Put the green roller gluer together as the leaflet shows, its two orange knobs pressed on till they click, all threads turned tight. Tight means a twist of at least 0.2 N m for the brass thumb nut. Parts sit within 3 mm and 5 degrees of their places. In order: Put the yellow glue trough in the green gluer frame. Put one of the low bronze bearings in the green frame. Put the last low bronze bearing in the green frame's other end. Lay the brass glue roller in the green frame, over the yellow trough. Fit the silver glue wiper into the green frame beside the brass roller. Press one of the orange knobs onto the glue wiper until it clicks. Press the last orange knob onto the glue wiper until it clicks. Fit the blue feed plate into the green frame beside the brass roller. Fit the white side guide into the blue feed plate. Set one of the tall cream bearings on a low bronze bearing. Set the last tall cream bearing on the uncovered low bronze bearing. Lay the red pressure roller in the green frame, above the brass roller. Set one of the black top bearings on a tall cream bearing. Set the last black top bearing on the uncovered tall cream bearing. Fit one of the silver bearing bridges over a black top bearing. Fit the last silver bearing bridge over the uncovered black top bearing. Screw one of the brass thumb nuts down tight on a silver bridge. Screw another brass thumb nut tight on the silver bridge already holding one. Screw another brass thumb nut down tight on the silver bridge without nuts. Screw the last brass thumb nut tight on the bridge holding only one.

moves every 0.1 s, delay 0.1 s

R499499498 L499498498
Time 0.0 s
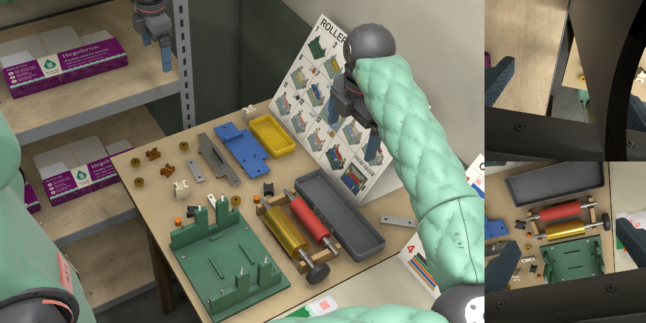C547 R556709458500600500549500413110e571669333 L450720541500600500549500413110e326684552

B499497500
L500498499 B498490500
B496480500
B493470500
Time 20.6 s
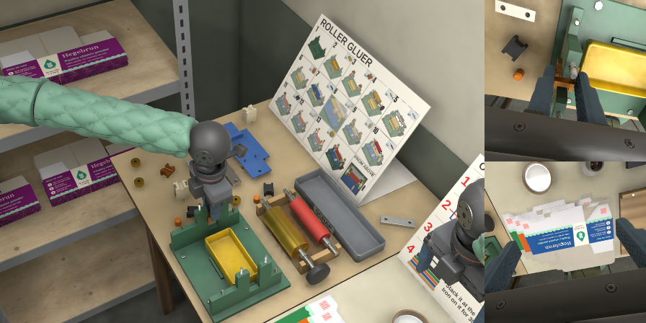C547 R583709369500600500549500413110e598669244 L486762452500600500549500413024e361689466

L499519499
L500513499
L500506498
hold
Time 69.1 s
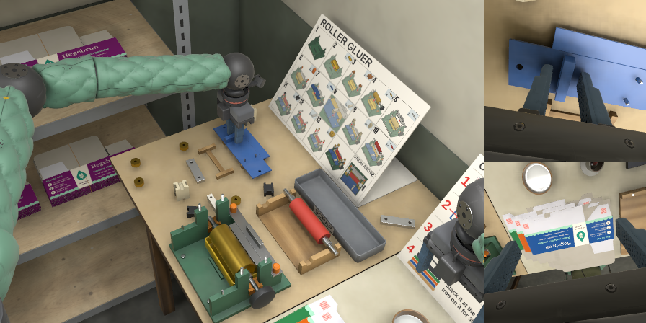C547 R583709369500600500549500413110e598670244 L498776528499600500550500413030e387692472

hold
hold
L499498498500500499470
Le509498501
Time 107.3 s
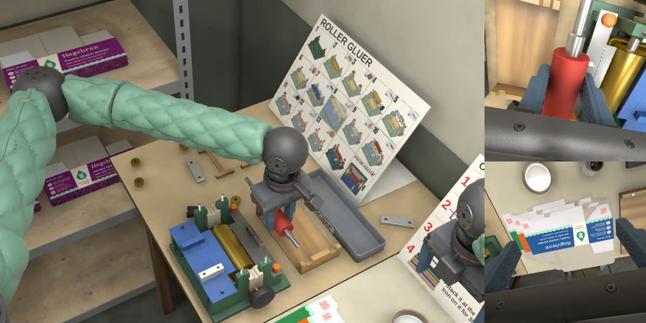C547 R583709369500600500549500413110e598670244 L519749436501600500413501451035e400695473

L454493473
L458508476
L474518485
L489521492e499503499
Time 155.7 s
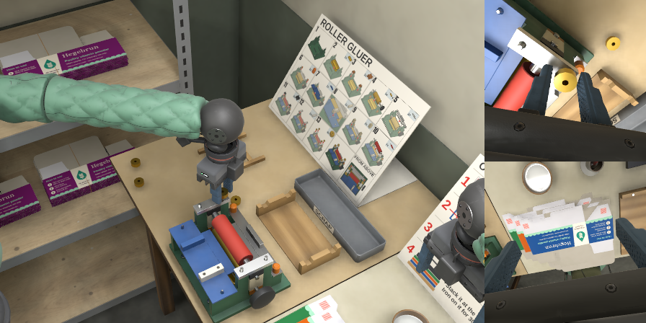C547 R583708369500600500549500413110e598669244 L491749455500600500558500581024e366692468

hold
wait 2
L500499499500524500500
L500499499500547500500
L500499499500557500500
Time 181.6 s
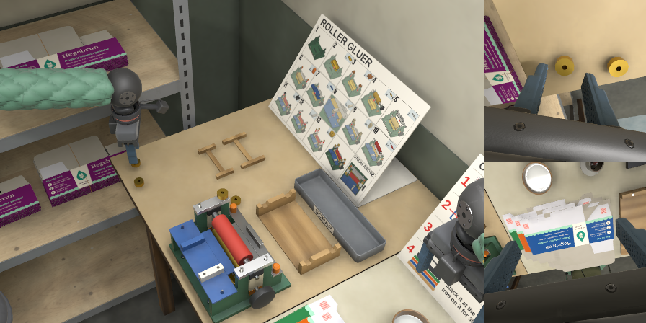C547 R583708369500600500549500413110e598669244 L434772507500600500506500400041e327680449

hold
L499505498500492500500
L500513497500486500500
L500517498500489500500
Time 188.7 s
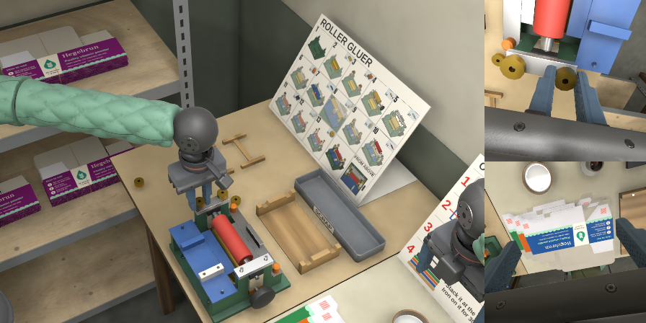C547 R583708369500600500549500413110e598669244 L479749449500600500408500461023e354690464

L499499499500563500500
L499499499500563500500
L499499499500560500500
L499499499500558500500
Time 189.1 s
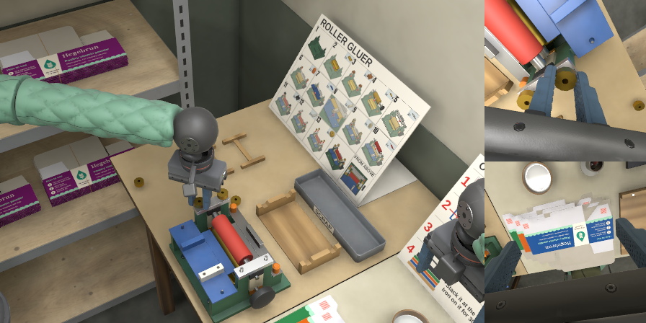C547 R583708369500600500549500413110e598669244 L479749449500600500410500543023e354689464

L499499499500557500500
L499499499500553500510
L499499499500534500508
hold
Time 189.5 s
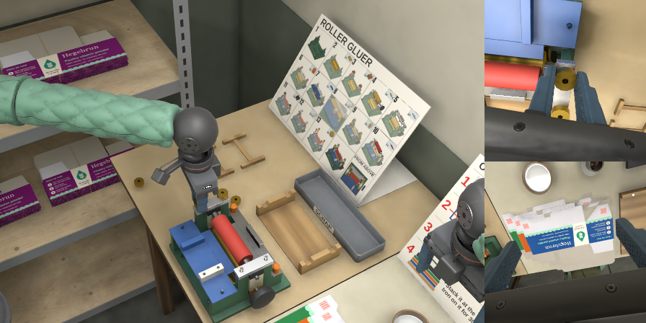C547 R583708369500600500549500413110e598669244 L479749449500600500470500595023e354689464

L500499499500502500500
L500498498500496500500
L500498498500477500500
L500498498500456500500
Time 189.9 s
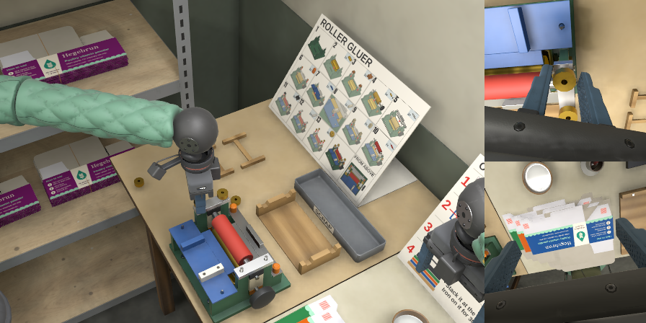C547 R583708369500600500549500413110e598669244 L479749449500600500479500598031e354689464

L500498499500445500500
L499498499500442500500
L499499499501442500500
L499499498501442500500
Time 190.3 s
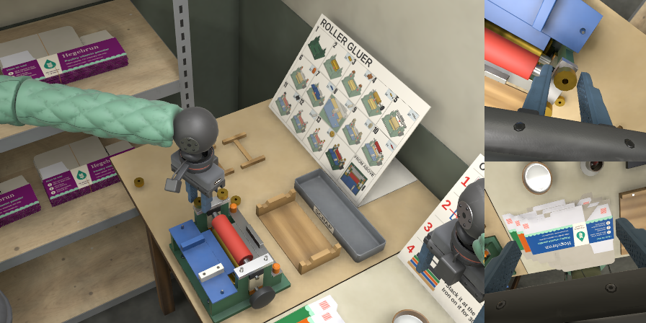C547 R583708369500600500549500413110e598669244 L479749449500600500420500560031e354690464

Re499503506 L500498498500443500500e506499502
L500498499500442500500
L500497499500438500500
L499498499500438500500
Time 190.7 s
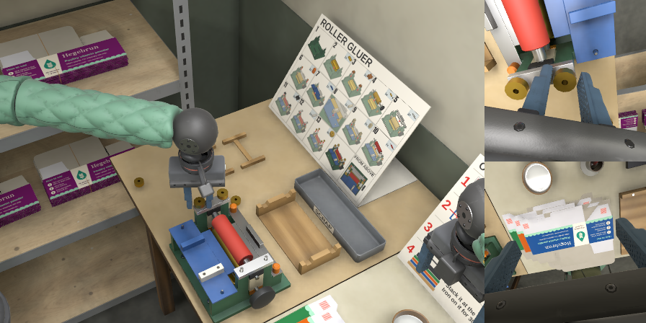C547 R583709369500600500549500413110e598669244 L479749449500600500401500484031e354689464

L499499499500440500500
L500498499500442500500
L500498498500443500500
L500498498500442500500
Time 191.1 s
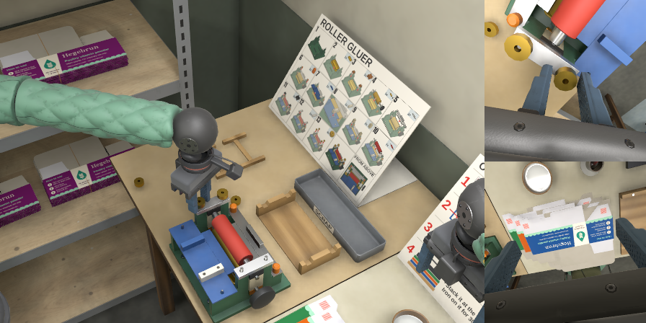C547 R583708369500600500549500413110e598669244 L479749449500600500449500414031e354689464

L499499499500443500500
L499498499500443500500
L500498499500443500500
L500498498500442500500
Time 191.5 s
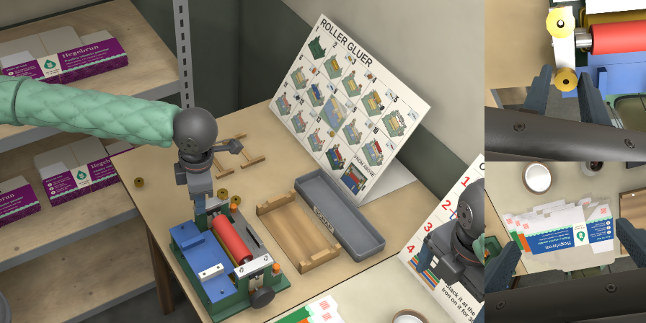C547 R583708369500600500549500413110e598669244 L479749449500600500530500405031e354689464

L500499498500442500500
L499498499500442500500
L499498499500443500500e505499503
L499498499500442500500
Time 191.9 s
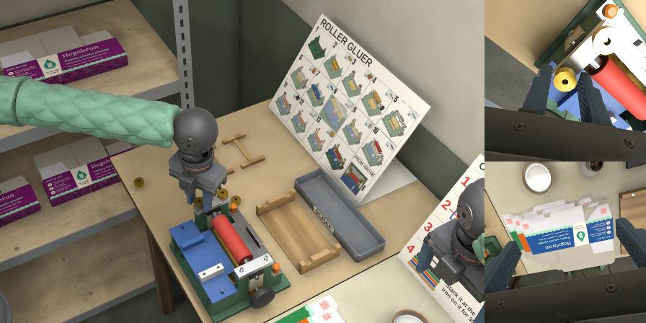C547 R583709369500600500549500413110e598669244 L479749449500600500591500458031e354690464

L500498498500442500500
L500499498500442500500
L500498499500442500500
L500498499500447500500
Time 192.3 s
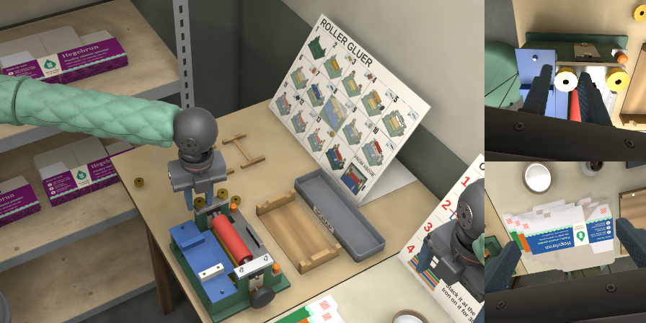C547 R583709369500600500549500413110e598669244 L479749448500600500591500541031e354689464

L499498499500466500500
L499498499501486500500
hold
L500499498500500500470
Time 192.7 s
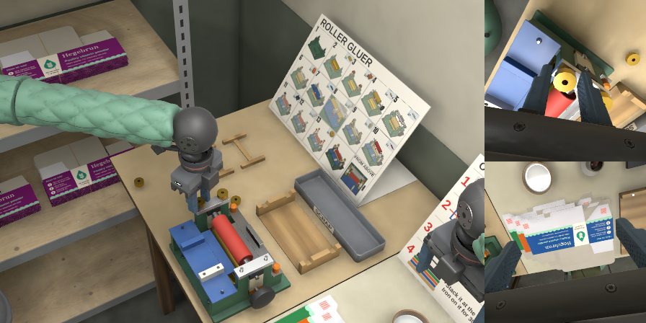C547 R583708369500600500549500413110e598669244 L479749449500600500560500580031e354689464

hold
hold
hold
hold
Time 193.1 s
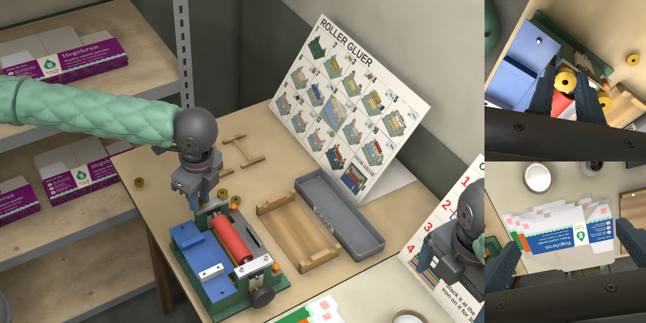C547 R583708369500600500549500413110e598669244 L479749449500600500560500580023e354689464

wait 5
L499499498500524500500
L499499498500547500500
L499499498500557500500
L499499498500557500500
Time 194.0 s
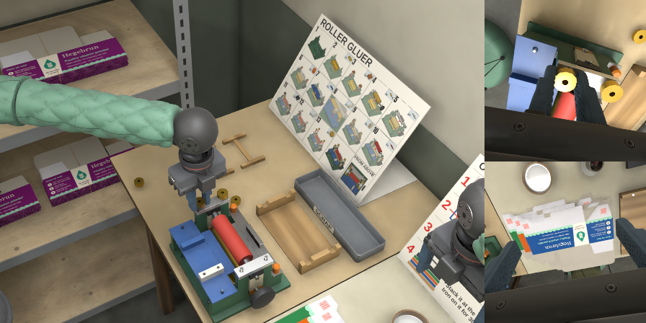C547 R583709369500600500549500413110e598669244 L479749449500600500588500548023e354689464

L499499498500558500500
L499499498500558500500
Re499503506 L499499498500559500500e505499502
L499499498500558500500
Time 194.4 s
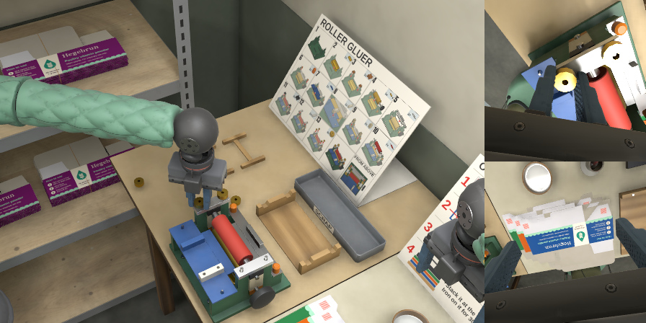C547 R583708369500600500549500413110e598669244 L479749449500600500595500468023e354690464

L499499498500563500500
L499499498500564500500
L499498498500558500500
L499498498500559500500
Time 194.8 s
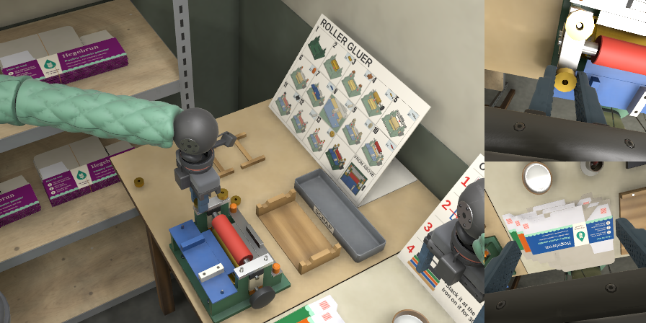C547 R583709369500600500549500413110e598669244 L479749449500600500538500408023e354689464

L499498498500558500500
L499498499500558500500
L499498499500557500500
L499498499500558500500
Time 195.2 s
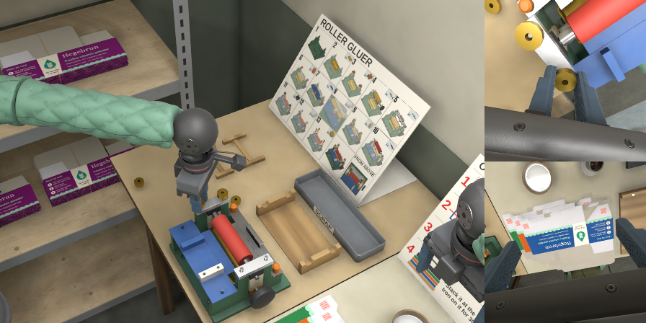C547 R583708369500600500549500413110e598669244 L479749448500600500457500410023e354689464

L499498499500558500500
L499498499500557500500
L499498499500558500500
L499498499500558500500
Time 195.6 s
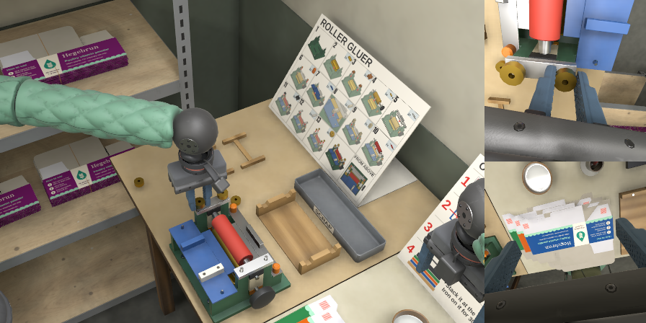C547 R583708369500600500549500413110e598669244 L479749448500600500404500472023e354690464

L499498499500557500500e505500503
L499498499500558500500
L499498499500558500500
L499498499500558500500
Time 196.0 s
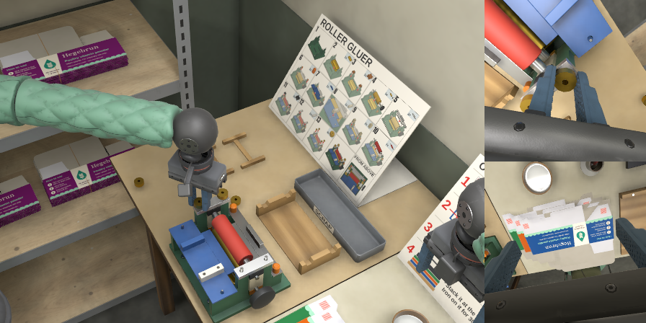C547 R583708369500600500549500413110e598668244 L479749448500600500414500552023e354689464

L499498499500558500500
L499498499500554500510
L500498499500534500508
L500498499500513500500
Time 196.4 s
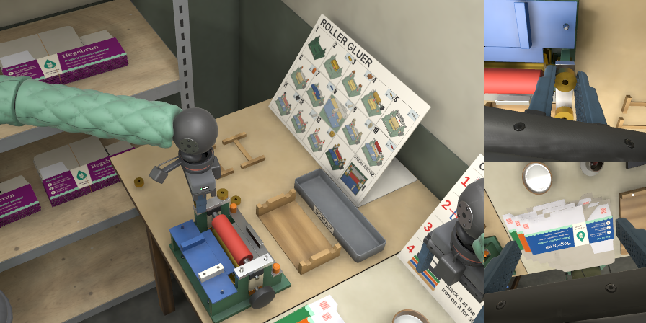C547 R583709369500600500549500413110e598668244 L479749448500600500476500597023e354689464

hold
L499498498500496500500
L499498498500476500500
L500498499501456500500
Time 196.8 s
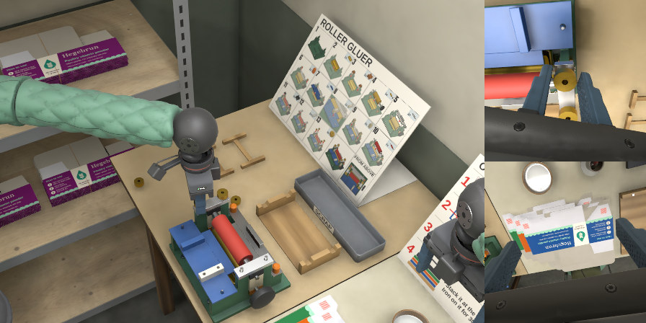C547 R583708369500600500549500413110e598668244 L479749448500600500476500597031e354689464

L500499499501445500500
L500499498500443500500
Re499503506 L499498498500443500500e505499502
L499498499500442500500
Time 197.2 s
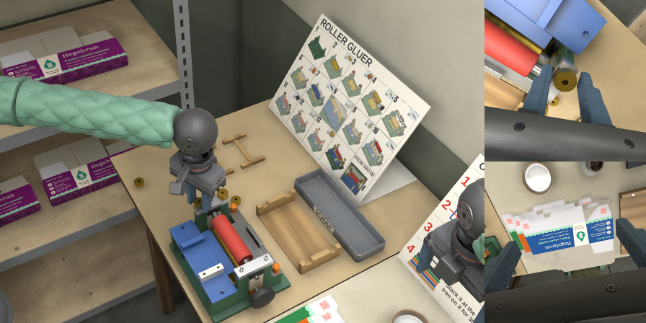C547 R583709369500600500549500413110e598668244 L479749448500600500415500552031e354690464

L500497499500437500500
L500498499500437500500
L499498499500442500500
L499498499500441500500
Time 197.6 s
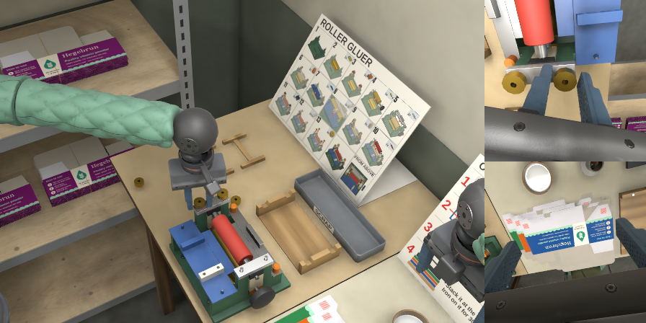C547 R583708369500600500549500413110e598668244 L479749449500600500404500471031e354689464

L499498498500442500500
L500498498500443500500
L500498499500442500500
L500499499500443501500
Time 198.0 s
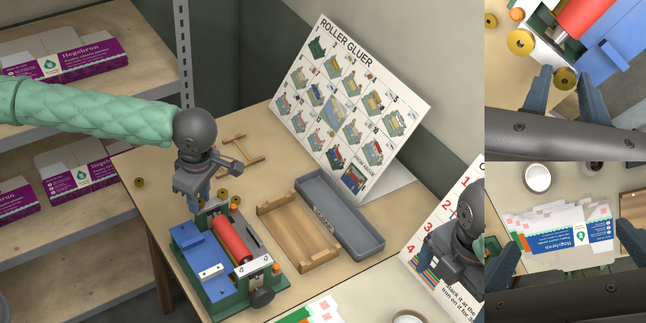C547 R583708369500600500549500413110e598668244 L479749448500600500459500409031e354689464

L500499499500443501500
L500498498500441500500
L499498499500441500500
L499498499500442500500e505499502
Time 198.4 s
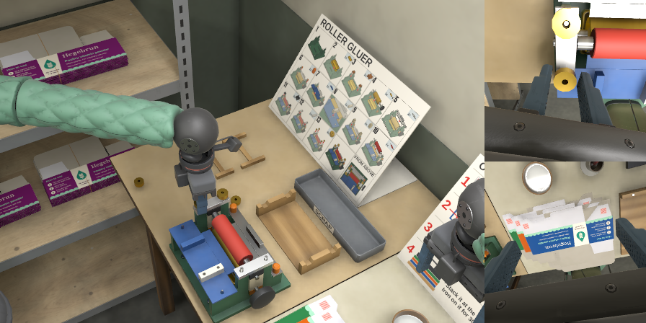C547 R583709369500600500549500413110e598668244 L479749448500600500540500409031e354690464

Re500505507 L499498499500443500500
L500498498500443500500
L500499498500442500500
L500498499501443500500e505499503
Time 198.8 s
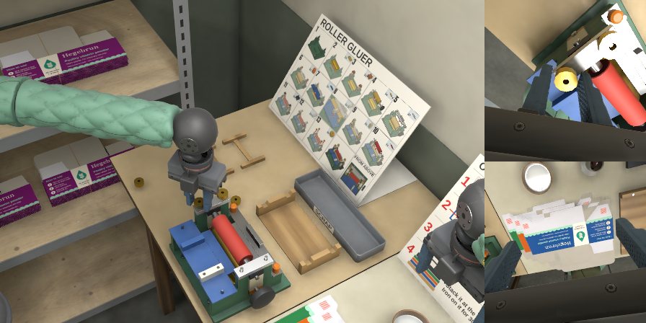C547 R583709369500600500549500413110e598669244 L479749448500600499595500468031e354690464

L499498499500443500500
L499498499500442500500
L499499498500441500500
L500498498500446500500
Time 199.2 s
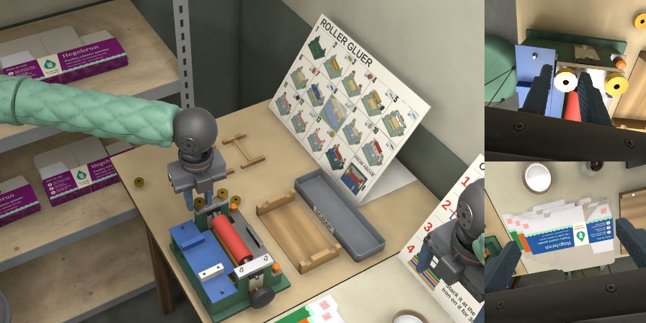C547 R583708369500600500549500413110e598669244 L479749449500600500587500549031e354689464

L500498499500466500500
L500498499500488500500
hold
L500498498501500500470
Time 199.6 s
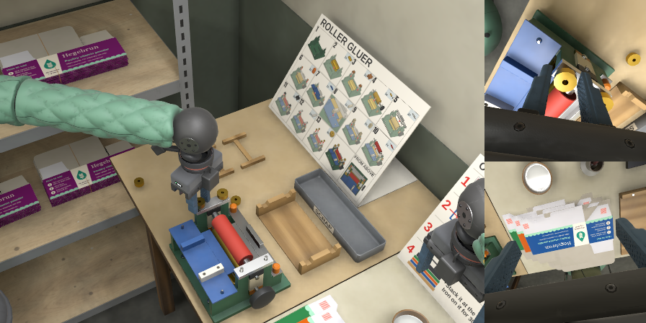C547 R583709369500600500549500413110e598669244 L479749448500600499560501580031e354689464

hold
hold
hold
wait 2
L499498499500523500500
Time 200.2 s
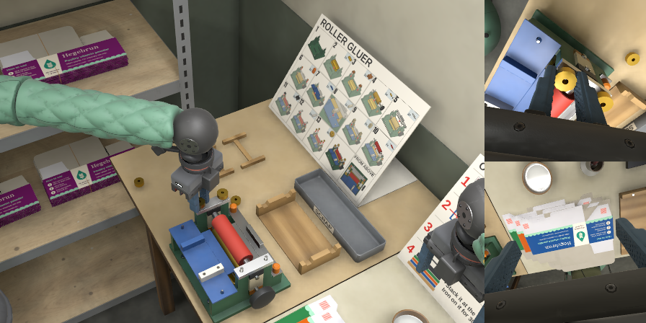C547 R583709369500600500549500413110e598669244 L479749448500600500560500580023e354689464

L499498499500546500500
L499498499500557500500
L499498499500558500500
L499498499500558500500
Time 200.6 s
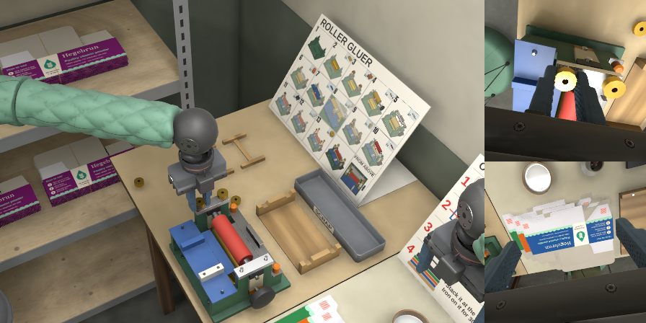C547 R583708369500600500549500413110e598669244 L479749448500600500592500539023e354689464

L499498499500557500500
L499498499500558500500
Re499503506 L499498499500558500500e506500503
L499498499500557500500
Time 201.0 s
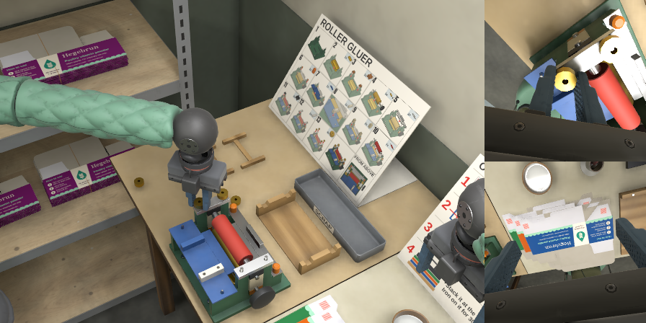C547 R583708369500600500549500413110e598669244 L479749448500600500590500457023e354690464

L499498499500564500500
L499498499500564500500
L499498499500560500500
L499498499500557500500
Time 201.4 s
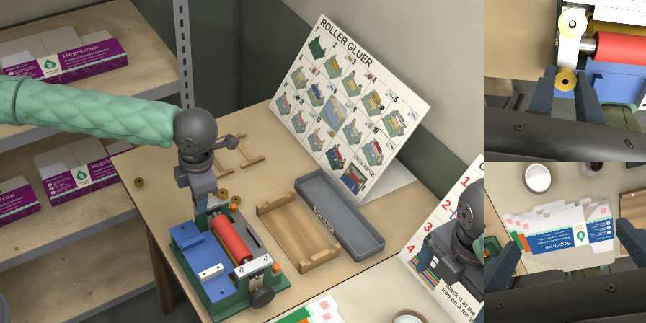C547 R583708369500600500549500413110e598669244 L479749448500600500528500404023e354689464

L499498499500557500500
L499498499500557500500
L499498499500558500500
L499498499500559500500
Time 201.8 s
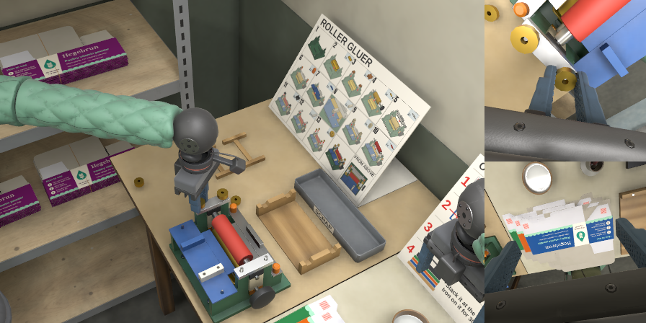C547 R583709369500600500549500413110e598669244 L479749449500600500449500414023e354690464

L499498498500558500500
L499498498500558500500
L499498498500557500500e505500503
L499498498500557500500
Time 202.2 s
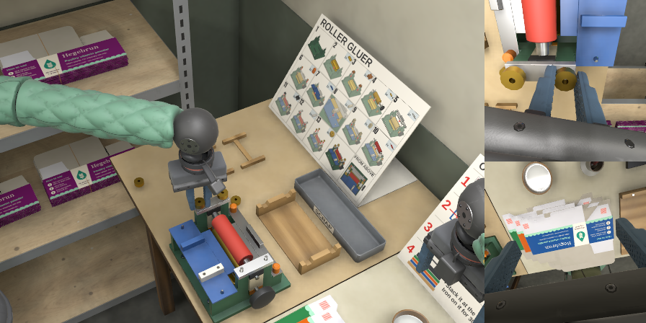C547 R583709369500600500549500413110e598669244 L479749449500600500402500482023e354690464

L499498498500557500500
L499498498500559500500
L499498498500558500500
L499498498500557500500
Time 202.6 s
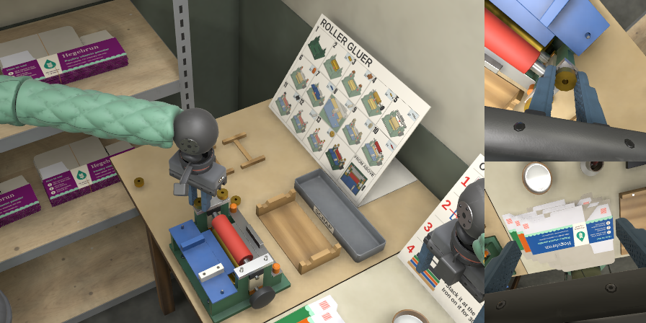C547 R583709369500600500549500413110e598669244 L479749449500600500421500561023e354689464

L499498498500555500510
L499498498500534500508
hold
L499497499500502500500
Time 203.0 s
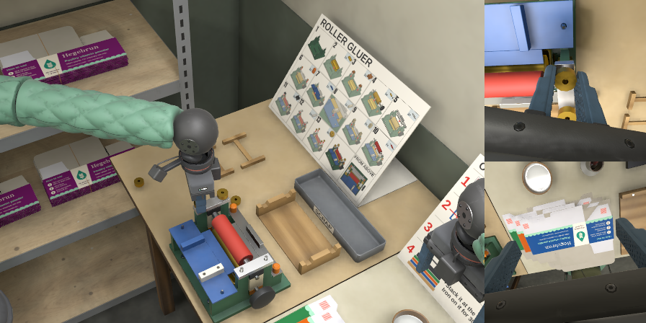C547 R583708369500600500549500413110e598668244 L479749448500600500479500598028e354690464

L500498499500496500500
L500498499500476500500
L500499499500455500500
L500498499500446500500
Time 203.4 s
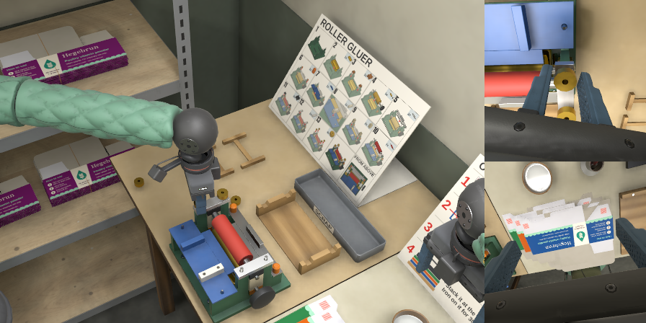C547 R583708369500600500549500413110e598669244 L479749448500600500467500595031e354690464

L499498498500444500500e505500503
L499498498500442500500
L500498499501441500500
L500499499500443500500
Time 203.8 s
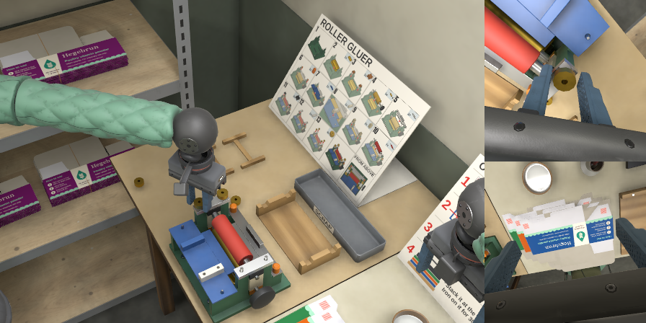C547 R583708369500600500549500413110e598668244 L479749448500600500409500541031e354689464

L500498499500443500500
L499498499500442500500
L499498498500443500500
L499498498500442500500
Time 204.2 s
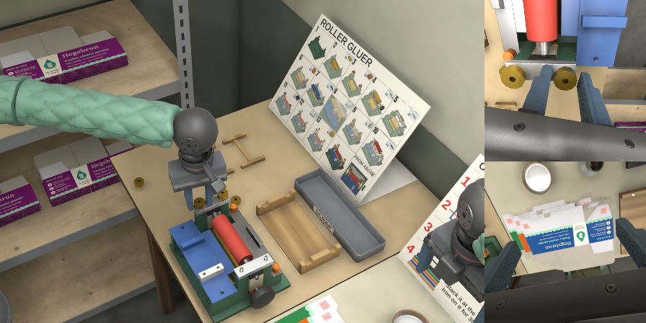C547 R583709369500600500549500413110e598668244 L479749449500600500408500460031e354689464

L500498499500442500500
L500499499500442500500
Re499503506 L500499499500443500500e506500503
L499498498500442500500
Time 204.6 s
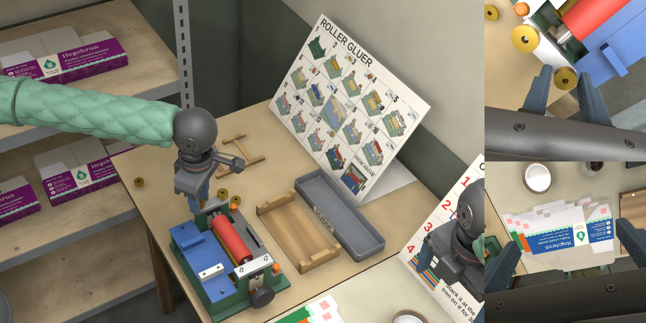C547 R583708369500600500549500413110e598668244 L479749449500600500468500405031e354690464

L500496499500437500500
L499497499500436500500
L499499498500439500500
L500499498500443500500
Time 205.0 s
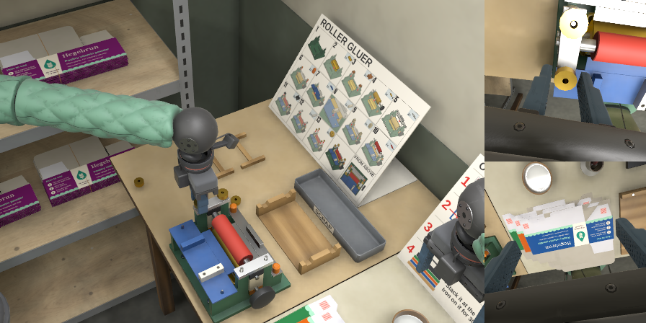C547 R583708369500600500549500413110e598668244 L479749449500600500550500413031e354689464

L500498499500443500500
L500498499500443500500
L499498499500443500500
L500498498500442500500
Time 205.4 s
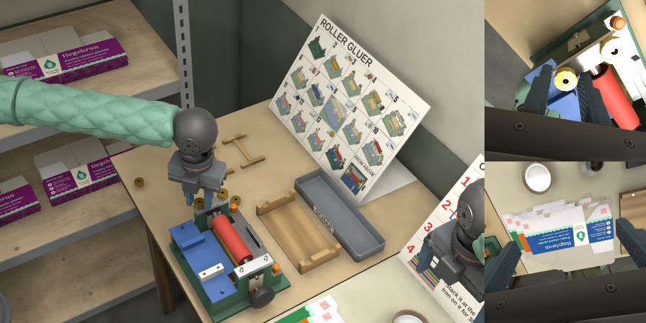C547 R583709369500600500549500413110e598668244 L479749449500600500598500478031e354689464

L500498499500443500500
L500499499500443500500
L499499499500446500500e505500503
L499498498500466500500
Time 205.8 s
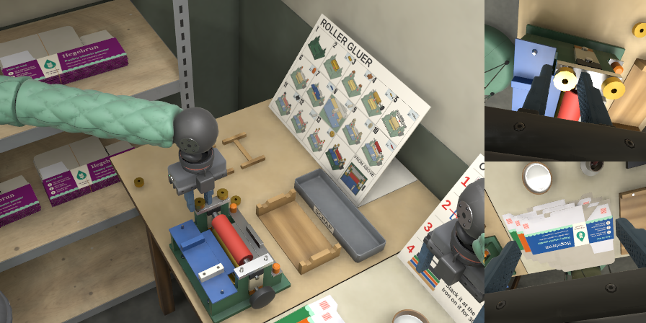C547 R583708369500600500549500413110e598668244 L479749449500600500581500558031e354690464

hold
L500499498500498500500
L500498499500500500470
hold
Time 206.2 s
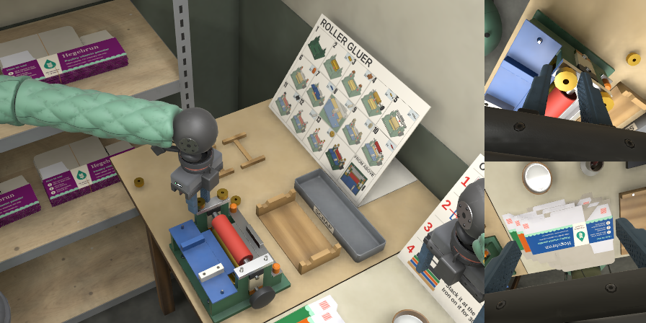C547 R583708369500600500549500413110e598668244 L479749448500600499560501580031e354689464

hold
hold
hold
hold
L499499499501523500500
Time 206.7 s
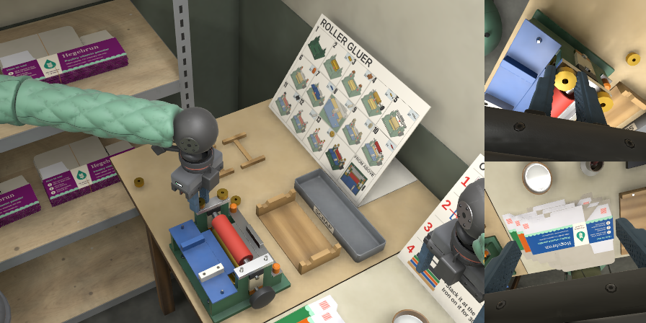C547 R583709369500600500549500413110e598668244 L479749448500600499560501580023e354689464

L499499499501547500500
L499499498500557500500
L499499498500556500500
L499498498500558500500
